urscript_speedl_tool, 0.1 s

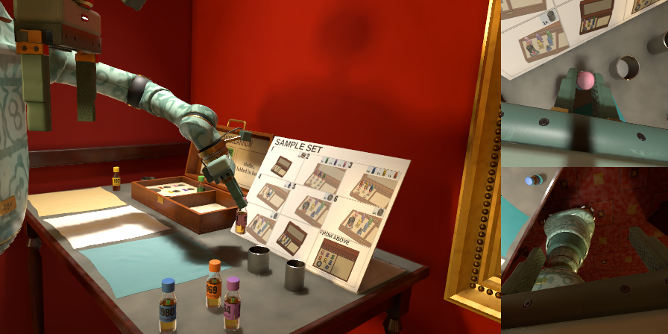R -209 41 466, 0 100 0, 1 0 -100, 110. L -9 268 934, 51 86 0, 1 0 -100, 20. Base. Camera 1200, 1 19 98, 100 -5 0

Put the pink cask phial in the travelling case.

speedl(in_tool([0.000, 0.000, 0.000, 0.00, 0.00, 0.00]), a=5) # right
rq_move(0) # right
speedl(in_tool([-0.028, -0.154, -0.108, 0.18, 0.00, -0.30]), a=5) # left
rq_move(228) # left
set_base([0.000, 0.000, 0.00])
